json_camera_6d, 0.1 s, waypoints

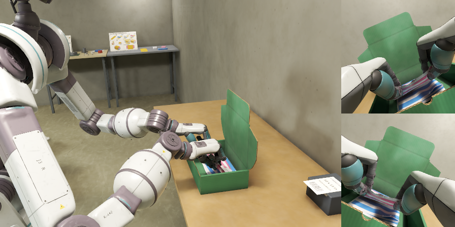R 181 199 1109, 46 70 55, 85 -52 -5, 0, tips 21 46 154, 25 65 155, 9 55 83. L 159 161 1218, 52 83 19, -85 53 4, 0, tips 21 -46 155, 25 -64 155, 9 -56 78. Base. Camera 666, -5 -93 -36
{"right": {"position": [0.181, 0.199, 1.109], "rotation": [-0.256, -0.492, 0.832, 0.852, -0.522, -0.046], "gripper": 0.000, "thumb": [0.021, 0.046, 0.154], "index": [0.025, 0.065, 0.155], "middle": [0.009, 0.055, 0.083]}, "left": {"position": [0.159, 0.161, 1.218], "rotation": [0.067, 0.185, -0.980, -0.849, 0.527, 0.042], "gripper": 0.000, "thumb": [0.021, -0.046, 0.155], "index": [0.025, -0.064, 0.155], "middle": [0.009, -0.056, 0.078]}, "base": [0.000, 0.000, 0.000]}

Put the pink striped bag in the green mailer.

{"right": {"position": [0.177, 0.208, 1.112], "rotation": [-0.241, -0.497, 0.834, 0.892, -0.453, -0.012], "gripper": 0.000, "thumb": [0.022, 0.058, 0.151], "index": [0.027, 0.052, 0.151], "middle": [0.009, 0.056, 0.079]}, "left": {"position": [0.155, 0.170, 1.220], "rotation": [0.083, 0.175, -0.981, -0.890, 0.456, 0.006], "gripper": 0.000, "thumb": [0.023, -0.059, 0.151], "index": [0.027, -0.054, 0.152], "middle": [0.009, -0.056, 0.079]}, "base": [0.000, 0.000, 0.000]}
